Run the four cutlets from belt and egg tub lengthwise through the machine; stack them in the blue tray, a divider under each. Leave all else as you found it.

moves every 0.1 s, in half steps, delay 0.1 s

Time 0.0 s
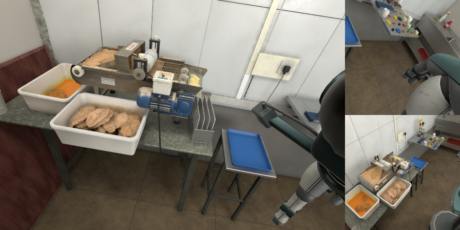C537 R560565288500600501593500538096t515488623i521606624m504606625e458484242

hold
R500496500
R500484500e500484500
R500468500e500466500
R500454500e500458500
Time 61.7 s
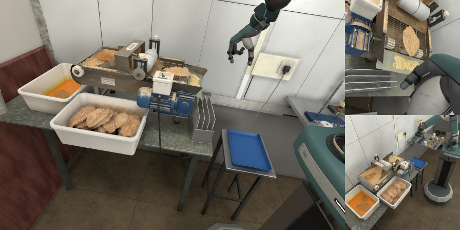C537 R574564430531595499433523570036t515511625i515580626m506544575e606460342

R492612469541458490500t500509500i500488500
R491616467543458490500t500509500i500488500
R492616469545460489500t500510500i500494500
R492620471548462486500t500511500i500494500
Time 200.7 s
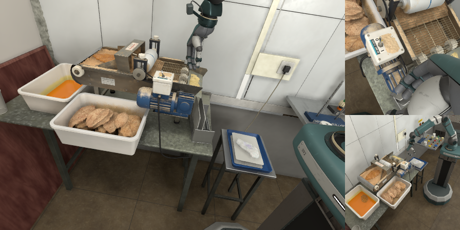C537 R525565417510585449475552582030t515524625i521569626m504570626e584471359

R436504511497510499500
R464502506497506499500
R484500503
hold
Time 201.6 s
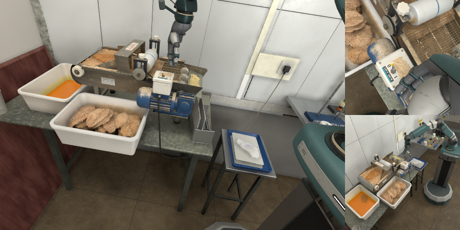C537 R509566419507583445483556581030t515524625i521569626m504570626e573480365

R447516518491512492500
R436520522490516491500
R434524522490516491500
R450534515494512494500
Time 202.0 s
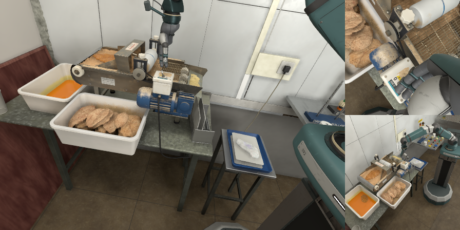C537 R498568423506579439493561579030t515524625i521569626m504570626e564493371

R472540510497508497500
R489534504
R500524500500502500500
R516510492
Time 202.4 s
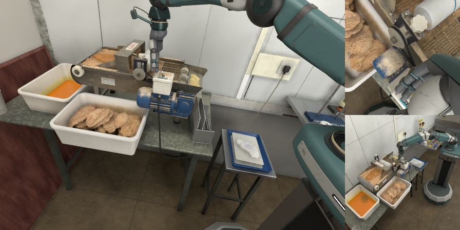C537 R491576425505577436501564577030t515524625i521569626m504570626e557508376

R532496487500502500500
R540488482
R540486482500502500500
R534478488500504500500
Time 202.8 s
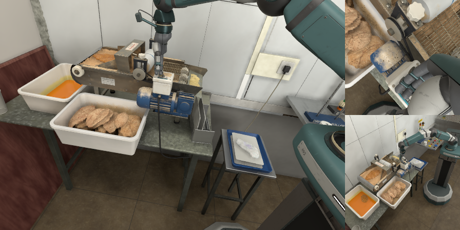C537 R496577422505577436502564577030t515524625i521569626m504570626e560500374

R531472498500504500500
R551484508499508498500m498498499
R566504514497512499500m498500500
R540524512
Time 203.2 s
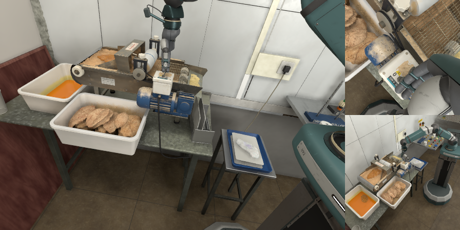C537 R504572422502577437504563577030t515524625i521569626m505569626e566491372

R510536503500502500500
R497526499
hold
hold
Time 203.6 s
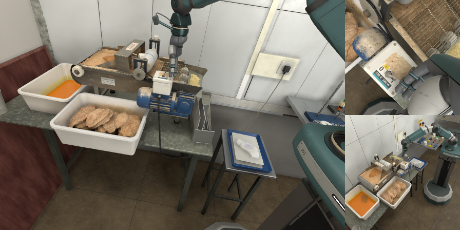C537 R509578423500577436507564577030t515524625i521569626m504569625e568490373

R500500500
hold
hold
hold
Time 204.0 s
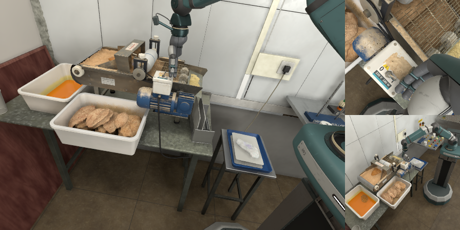C537 R509578423500577436507564577030t515524625i521569626m504569625e568490373

hold
hold
hold
hold
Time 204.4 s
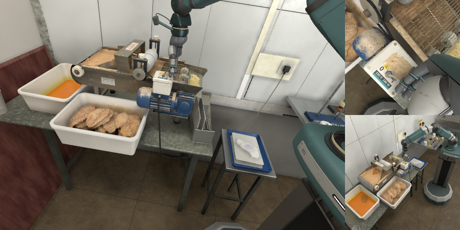C537 R509578423500577436507564577030t515524625i521569626m504569625e568490373

hold
hold
hold
hold
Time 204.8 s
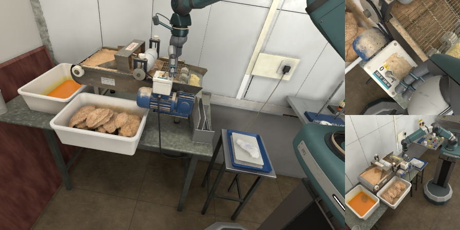C537 R509578423500577436507564577030t515524625i521569626m504569625e568490373

hold
hold
hold
hold
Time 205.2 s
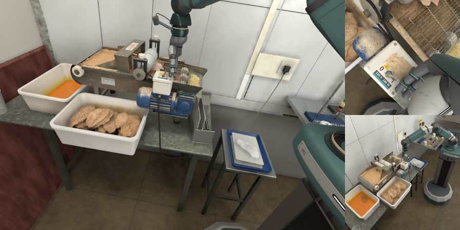C537 R509578423500577436507564577030t515524625i521569626m504569625e568490373

hold
hold
hold
hold
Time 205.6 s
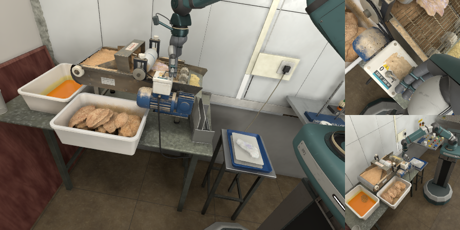C537 R509578423500577436507564577030t515524625i521569626m504569625e568490373

hold
hold
hold
hold
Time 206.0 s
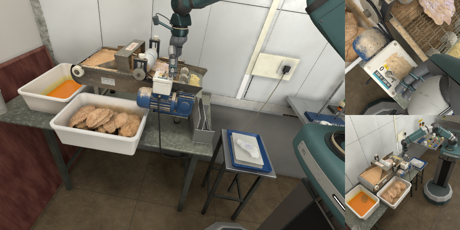C537 R509578423500577436507564577030t515524625i521569626m504569625e568490373

hold
hold
R497500499
R491498499
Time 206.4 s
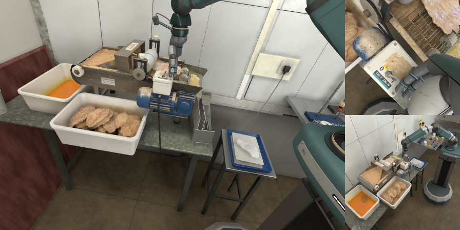C537 R509578423500577436507564577030t515524625i521569626m504569625e568490373

R482496498500498500500
R471492495500494500500
R462490494500494500500
R458490493500494500500
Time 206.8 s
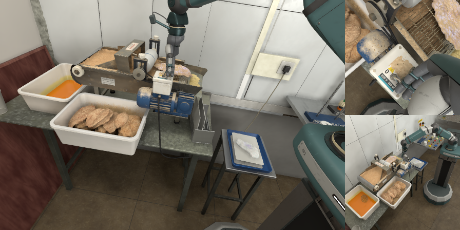C537 R505577423502577436505564577030t515524625i521569626m504569625e566492373

R462488494500494500500
R471480495
R478480497i502502500
R494484500500498500500
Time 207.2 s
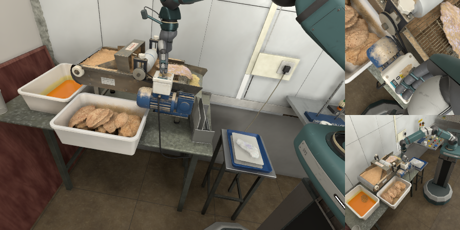C537 R498574421504577436503564577030t515524625i521569626m504569625e562496372

hold
hold
hold
hold
